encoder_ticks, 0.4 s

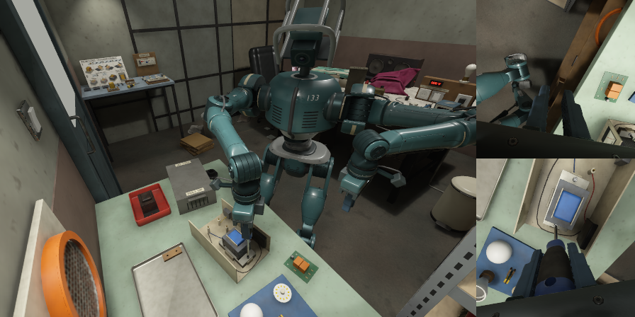R joints 99 -3 -105 46 -72 85 -59, 573 16 163, 0 1 -100, -96 -27 0, 32. L joints 113 63 -109 124 -81 85 130, 368 252 171, 0 0 -100, 95 -32 0, 18. Torso joints 372. Base. Camera 925 191 662, -73 -40 -56, -47 88 -3
3174,2012,852,2569,1227,3013,1377,32,3328,2770,805,3459,1128,3019,3527,18,372,0,0,2048

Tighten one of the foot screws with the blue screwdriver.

3190,2011,811,2582,1264,2991,2006,0,3329,2770,805,3458,1129,3020,3527,18,371,0,0,2048
